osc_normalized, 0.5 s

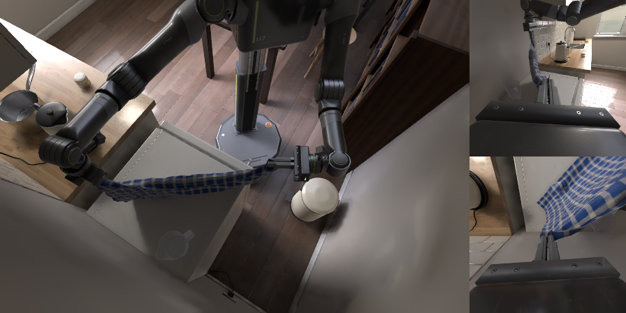R 496 -704 361, -1 -8 -100, 66 74 -6, 2. L 573 -149 354, -33 -93 -16, -92 35 -15, 2. Camera 836 -354 1103, -38 11 -92, 25 97 1

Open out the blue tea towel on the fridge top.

[0.166, -0.031, -0.160, 0.000, 0.013, 0.085, 1.00, 0.163, -0.014, -0.153, -0.019, -0.086, 0.089, 0.99]
